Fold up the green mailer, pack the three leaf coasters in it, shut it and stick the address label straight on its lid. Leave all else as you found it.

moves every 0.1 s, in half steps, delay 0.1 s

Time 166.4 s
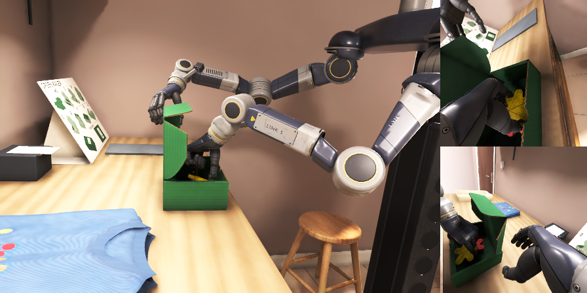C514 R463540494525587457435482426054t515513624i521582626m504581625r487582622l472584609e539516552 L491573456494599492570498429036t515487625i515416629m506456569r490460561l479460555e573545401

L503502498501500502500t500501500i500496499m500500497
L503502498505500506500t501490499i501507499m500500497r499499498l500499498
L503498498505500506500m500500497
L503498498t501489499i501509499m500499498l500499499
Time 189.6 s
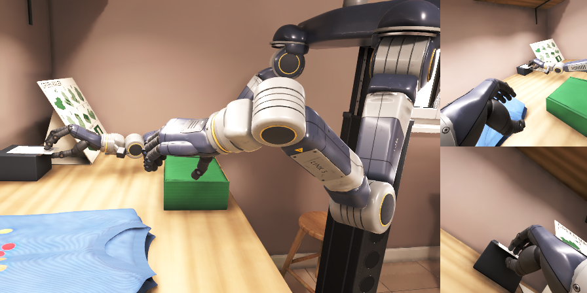C514 R381564469419550470453413483012t516532624i521559625m504558625r487557622l472558610e505547516 L483542383481581555592534482054t515488625i521418626m504419626r487419622l472417609e569554382

Rt500504500i500495500m499500500r500495500
Rt500504500i500495500m500501500
Rt500504500i500500499r500499500
Rt500505500i500500499
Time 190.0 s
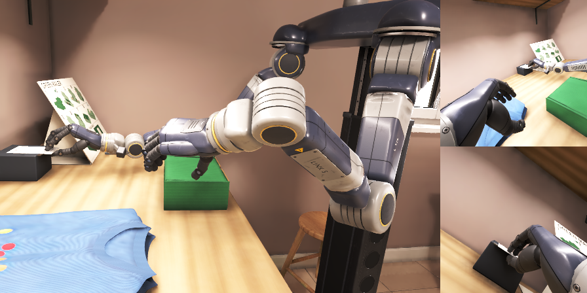C514 R381564469419550470453413483004t515537624i521555626m504557626r487553622l472553610e505547516 L483542383481581555592534482054t515488625i521418626m504419626r487419622l472417609e569554382

Rt500506500
Rt502514495i499490497m500496498r501496498l500498500
Rt504527487i498482493m500491496r501493497
Rt505536479i498475489m501488494r502491496
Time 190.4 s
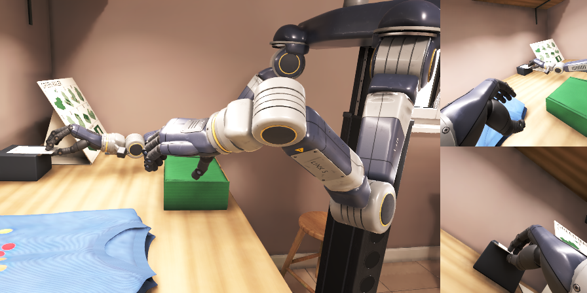C514 R381564469419550470453413483000t515542624i521555626m504556625r487554622l472552610e505547516 L483542383481581555592534482054t515488625i521418626m504419626r487419622l472417609e569554382

Rt505533480i498476488
Ri499475488m501490495
Rt505532481
Ri498476488
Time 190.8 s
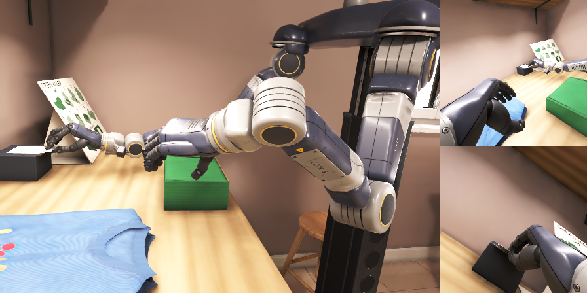C514 R380563469418549470454413483000t515543623i521554626m505554624r488552622l472551610e505547516 L483542383481581555592534482054t515488625i521418626m504419626r487419622l472417609e569554382

hold
hold
R503508500
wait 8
R506498501
R510482503
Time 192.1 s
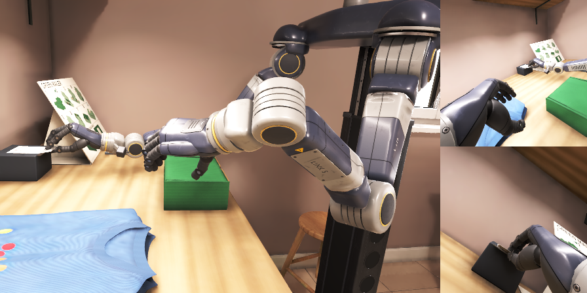C514 R380563469418549470454413483000t515543623i521554626m505554624r488552622l472551610e505547516 L483542383481581555592534482054t515488625i521418626m504419626r487419622l472417609e569554382

R517460503
R522440504
R524428505t505530483m500491496r500498499
R525424504
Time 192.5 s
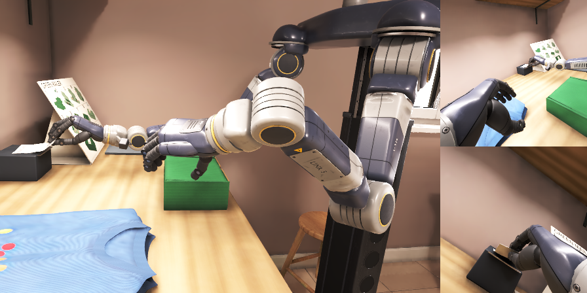C514 R383556469419550470453413483000t515545622i521553625m505554625r489546619l472551610e508549519 L483542383481581555592534482054t515488625i521418626m504419626r487419622l472417609e569555382

R528424504
R532424507
R528440504
R515470504
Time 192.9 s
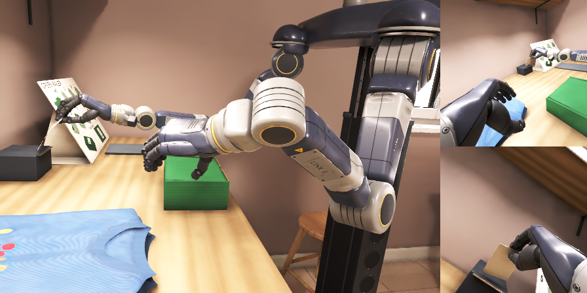C514 R390537471419550470453413483000t515545622i521553625m504555625r489546619l472551610e513552522 L483542383481581555592534482054t515488625i521418626m504419626r487419622l472417609e569554382

hold
hold
hold
hold
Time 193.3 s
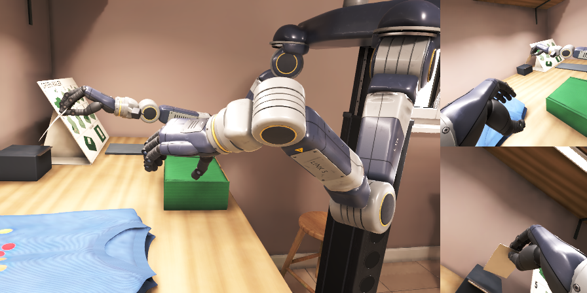C514 R391536471419550470453414483000t515545622i521553625m504555625r489546619l472551610e513552522 L483542383481581555592534482054t515488625i521418626m504419626r487419622l472417609e569554382

hold
R502496499
hold
Rt504529484i498476487m500489494
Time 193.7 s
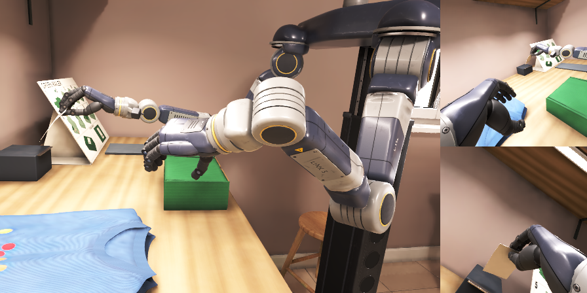C514 R390535471419550470453413483000t515545622i521553625m504555625r489546619l472551610e513552522 L483542383481581555592534482054t515488625i521418626m504419626r487419622l472417609e569554382

hold
hold
B496502498
B485508492
